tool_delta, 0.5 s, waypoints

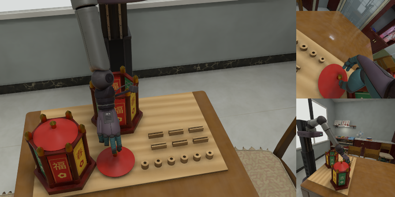R -116 851 738, 0 100 1, 19 0 -98, 37, tips 15 21 124, 24 72 126, 6 73 125, -10 40 66, -21 39 60. Base. Camera 1756, 0 65 76, 100 0 0

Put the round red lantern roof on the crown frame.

R495502517499500500498t500503500i500496500m500498500r500500500l500500500
